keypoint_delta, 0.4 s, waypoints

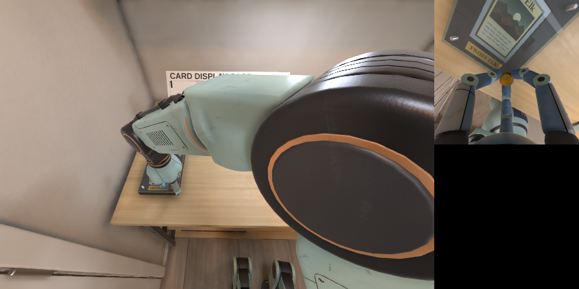R -145 521 245, 1 100 0, 99 -1 15, 20, tips 0 -18 147, 15 8 146, -16 9 146. Base. Camera 571, 0 79 62, 100 0 0

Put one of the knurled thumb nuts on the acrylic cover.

R500500500516499516483500483t500510496i488492493m511493494 B500500500
